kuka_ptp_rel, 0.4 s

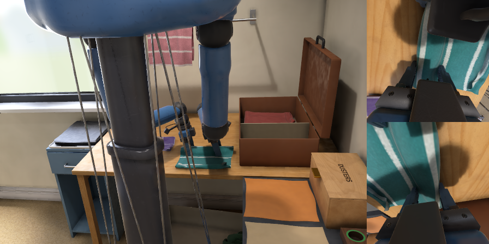R joints -25 5 84 -15 -92 -77, 440 -108 778, 6 -25 -97, 98 21 0, 53. L joints -24 0 90 9 -83 -54, 411 27 777, 4 -19 -98, -98 -21 0, 56. Torso joints 733. Base. Camera -895 -507 1516, 85 37 -38, 37 -93 -8

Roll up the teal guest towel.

R: PTP_REL {A1 0.00, A2 0.01, A3 -0.05, A4 0.00, A5 0.02, A6 0.00}
R: GRIP(50.2)
L: PTP_REL {A1 0.00, A2 0.01, A3 -0.11, A4 0.00, A5 0.10, A6 -0.02}
L: GRIP(49.6)
